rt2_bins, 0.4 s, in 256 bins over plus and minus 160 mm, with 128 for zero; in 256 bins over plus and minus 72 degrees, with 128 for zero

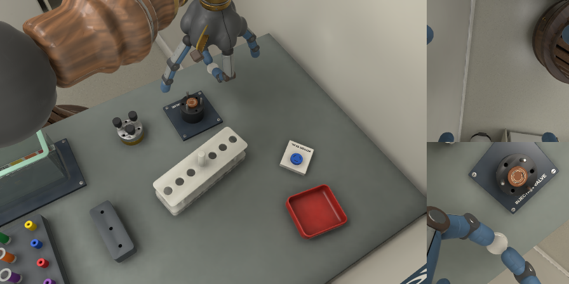R 666 -58 102, -1 -1 -100, -53 85 0, 20, tips 0 -19 162, 118 0 176, 0 20 162, -118 0 176. L 468 357 109, 0 0 -100, 0 -100 0, 195, tips 0 110 179, 110 0 179, 0 -110 179, -110 0 179. Base. Camera 688 -595 688, -1 50 -86, 100 6 2

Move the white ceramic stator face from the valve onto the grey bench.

0 150 162 90 128 128 91 248 128 128 128 132 128 126 128 128 128 125 128 127 128 128 128 128 128 128 0 128 128 128 128 128 128 128 128 128 128 128 128 128 128 128
